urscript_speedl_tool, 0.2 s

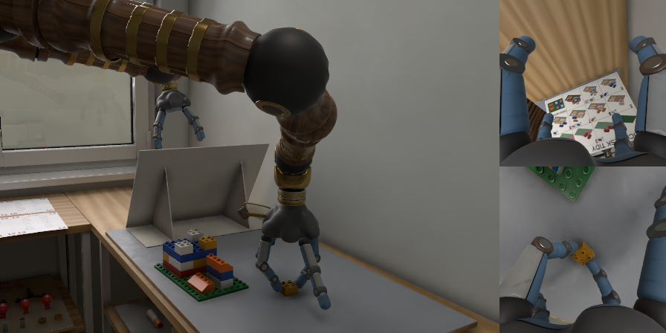R 94 432 991, 0 100 0, 91 0 42, 31, tips 0 -25 179, 143 0 161, 0 25 179, -142 0 161. L -251 216 1735, 20 97 -14, 59 0 81, 195, tips 0 110 179, 110 0 179, 0 -110 179, -110 0 179. Base. Camera 469, 0 18 98, 100 -2 0

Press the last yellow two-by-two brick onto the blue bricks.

speedl(in_tool([0.004, -0.004, -0.031, 0.00, 0.00, 0.00]), a=5) # right
rq_move(223) # right
set_thumb([0.000, 0.008, 0.000]) # right
set_index([0.000, 0.000, 0.000]) # right
set_middle([0.000, -0.013, 0.001]) # right
set_ring([0.000, 0.000, 0.000]) # right
speedl(in_tool([0.000, 0.000, 0.000, 0.00, 0.00, 0.00]), a=5) # left
rq_move(0) # left
set_thumb([0.000, 0.000, 0.000]) # left
set_index([0.000, 0.000, 0.000]) # left
set_middle([0.000, 0.000, 0.000]) # left
set_ring([0.000, 0.000, 0.000]) # left
set_base([0.000, 0.000, 0.00])
